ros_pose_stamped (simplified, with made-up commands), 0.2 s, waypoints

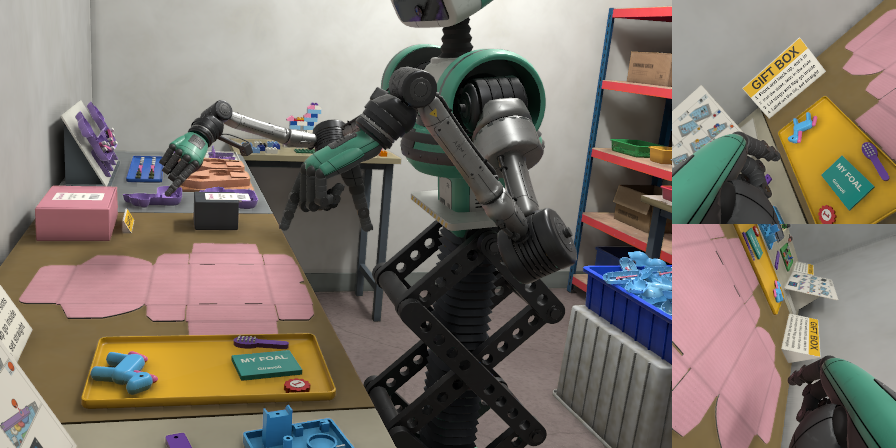R 609 -146 150, 55 12 -83, 2 99 16, 72, tips 15 -12 123, 15 106 124, 6 43 74, -9 40 66, -21 39 60. L 372 466 241, 0 0 -100, -100 0 0, 72, tips 15 12 123, 16 -105 124, 6 -44 74, -10 -40 66, -21 -39 60. Base. Camera 546 1434 495, -18 -95 -25, -98 17 6
right_pose: {position: {x: 0.6095, y: -0.1460, z: 0.1497}, orientation: {x: 0.033, y: 0.955, z: 0.072, w: 0.286}}
right_gripper: {position: 0.0718}
right_thumb: {thumb_x: 0.0151, thumb_y: -0.0123, thumb_z: 0.1230}
right_index: {index_x: 0.0153, index_y: 0.1056, index_z: 0.1237}
right_middle: {middle_x: 0.0061, middle_y: 0.0434, middle_z: 0.0742}
right_ring: {ring_x: -0.0095, ring_y: 0.0400, ring_z: 0.0663}
right_little: {little_x: -0.0210, little_y: 0.0386, little_z: 0.0600}
left_pose: {position: {x: 0.3719, y: 0.4659, z: 0.2412}, orientation: {x: 0.707, y: -0.707, z: -0.001, w: 0.001}}
left_gripper: {position: 0.0717}
left_thumb: {thumb_x: 0.0151, thumb_y: 0.0123, thumb_z: 0.1230}
left_index: {index_x: 0.0156, index_y: -0.1053, index_z: 0.1238}
left_middle: {middle_x: 0.0061, middle_y: -0.0435, middle_z: 0.0745}
left_ring: {ring_x: -0.0104, ring_y: -0.0404, ring_z: 0.0664}
left_little: {little_x: -0.0214, little_y: -0.0388, little_z: 0.0599}
base: {forward: 0.0000, left: 0.0000, turn_left: 0.000}

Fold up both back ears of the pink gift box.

right_pose: {position: {x: 0.6054, y: -0.1500, z: 0.1492}, orientation: {x: 0.032, y: 0.956, z: 0.072, w: 0.284}}
right_gripper: {position: 0.0710}
right_thumb: {thumb_x: 0.0149, thumb_y: -0.0120, thumb_z: 0.1231}
right_index: {index_x: 0.0156, index_y: 0.1056, index_z: 0.1242}
right_middle: {middle_x: 0.0065, middle_y: 0.0432, middle_z: 0.0742}
right_ring: {ring_x: -0.0095, ring_y: 0.0400, ring_z: 0.0661}
right_little: {little_x: -0.0217, little_y: 0.0388, little_z: 0.0609}
left_pose: {position: {x: 0.3718, y: 0.4659, z: 0.2413}, orientation: {x: 0.707, y: -0.707, z: 0.000, w: 0.000}}
left_gripper: {position: 0.0718}
left_thumb: {thumb_x: 0.0150, thumb_y: 0.0120, thumb_z: 0.1231}
left_index: {index_x: 0.0159, index_y: -0.1057, index_z: 0.1242}
left_middle: {middle_x: 0.0065, middle_y: -0.0431, middle_z: 0.0752}
left_ring: {ring_x: -0.0105, ring_y: -0.0405, ring_z: 0.0670}
left_little: {little_x: -0.0210, little_y: -0.0388, little_z: 0.0592}
base: {forward: -0.0004, left: -0.0005, turn_left: 0.001}
